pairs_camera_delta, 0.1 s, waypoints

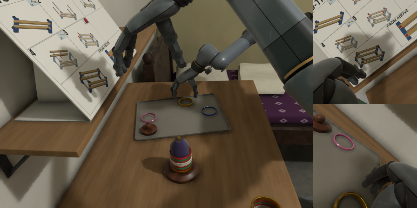R 136 -41 1125, 10 85 52, -99 3 14, 76, tips 17 0 124, 28 93 125, 6 93 125, -17 93 121. L -9 -84 489, 11 84 53, 98 -1 -20, 96, tips 17 13 122, 29 -106 123, 6 -107 125, -18 -107 121. Camera 617, -11 -84 -53

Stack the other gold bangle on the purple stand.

R: position x=+1 y=+2 z=+0 rotation rx=+0.3 ry=-0.2 rz=-0.3 grip=+1 thumb thumb_x=-1 thumb_y=-1 thumb_z=+0 index index_x=+0 index_y=-1 index_z=+0 middle middle_x=+0 middle_y=+0 middle_z=+0 ring ring_x=+0 ring_y=-1 ring_z=+0 | L: position x=+0 y=+0 z=+0
